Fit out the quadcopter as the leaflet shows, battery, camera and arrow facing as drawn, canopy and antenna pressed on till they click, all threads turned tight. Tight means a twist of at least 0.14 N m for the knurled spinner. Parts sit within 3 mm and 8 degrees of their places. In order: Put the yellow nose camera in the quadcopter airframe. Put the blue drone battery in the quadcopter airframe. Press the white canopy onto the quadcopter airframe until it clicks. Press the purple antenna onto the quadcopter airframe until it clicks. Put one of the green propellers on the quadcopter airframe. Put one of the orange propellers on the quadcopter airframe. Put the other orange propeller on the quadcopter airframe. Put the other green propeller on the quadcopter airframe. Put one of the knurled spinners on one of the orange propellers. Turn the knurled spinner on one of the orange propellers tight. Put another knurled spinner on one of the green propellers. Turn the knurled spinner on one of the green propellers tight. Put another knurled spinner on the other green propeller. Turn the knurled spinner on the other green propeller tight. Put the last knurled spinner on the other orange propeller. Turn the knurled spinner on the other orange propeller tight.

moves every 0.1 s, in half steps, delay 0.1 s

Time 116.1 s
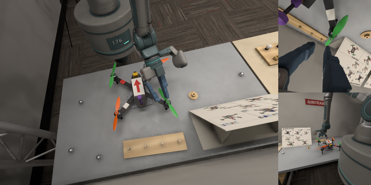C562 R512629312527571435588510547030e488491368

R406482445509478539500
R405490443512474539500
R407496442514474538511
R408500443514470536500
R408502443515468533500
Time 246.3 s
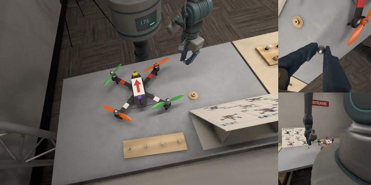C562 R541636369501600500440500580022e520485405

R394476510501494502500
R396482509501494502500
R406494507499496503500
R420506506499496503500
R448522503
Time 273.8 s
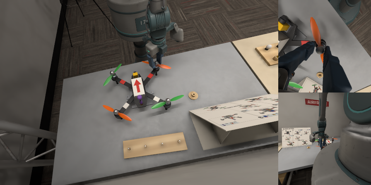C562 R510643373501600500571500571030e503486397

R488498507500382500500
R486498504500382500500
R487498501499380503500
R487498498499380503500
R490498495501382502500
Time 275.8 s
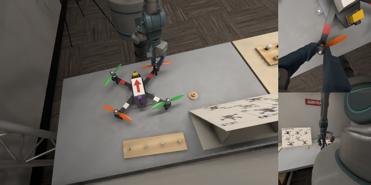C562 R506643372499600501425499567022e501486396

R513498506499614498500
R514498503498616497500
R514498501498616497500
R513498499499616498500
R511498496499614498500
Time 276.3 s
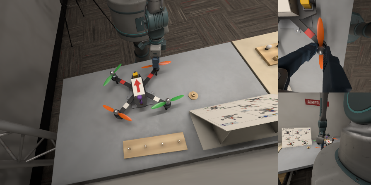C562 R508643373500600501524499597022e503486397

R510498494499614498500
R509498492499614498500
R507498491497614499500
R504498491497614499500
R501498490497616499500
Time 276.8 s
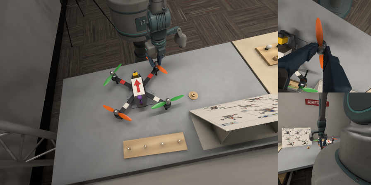C562 R511643371500600501597500524022e504487397

R498498489497614499500
R497498490497614499500
R493498492497616499500
R491498493498616501500
R489498497500614500500
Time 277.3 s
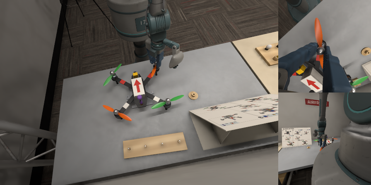C562 R510643368501600500567499426023e503487396

R490498499500612500500
R491498501500598500500
R490498503500576500500
R493498504500542500500
R498496504501514502500
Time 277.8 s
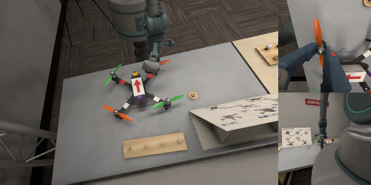C562 R508643368500600499480499402022e501487395

hold
hold
R498496504500526500500
R495496503500550500500
R496496505500540500500
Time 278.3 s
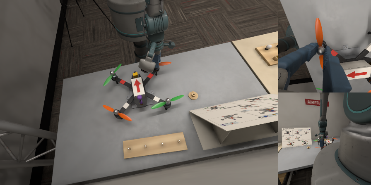C562 R507643368499600499468499405022e501487396

hold
hold
hold
R498496501502502499513
R496496498
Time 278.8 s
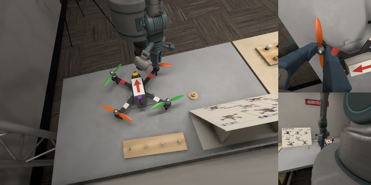C562 R507643368499600499452499412022e501487396

hold
hold
hold
hold
hold
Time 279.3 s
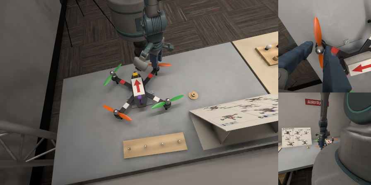C562 R506643367500600500452500412035e500487395

hold
R501482502
R500464504
R499442510
R495428519500500500525
R493424535
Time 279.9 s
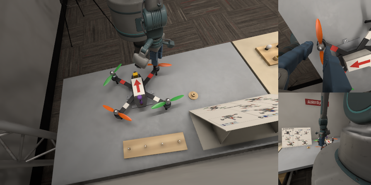C562 R506636368500600500452500412035e499482400

R490428546
R492438545
R493448535
R494464525
R496476516
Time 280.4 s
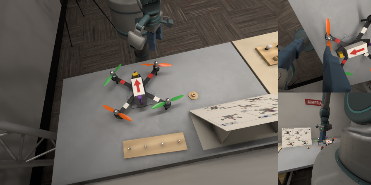C562 R504618378500600499452499412060e496467417

R499486510
hold
hold
hold
hold
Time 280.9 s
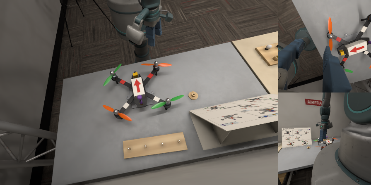C562 R504615380500600500452500412060e495465420

hold
hold
hold
hold
hold
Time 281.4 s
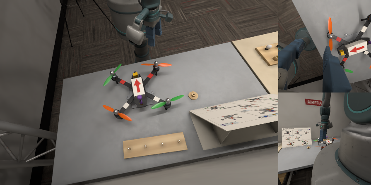C562 R504615380500600500452500412060e495465420

done
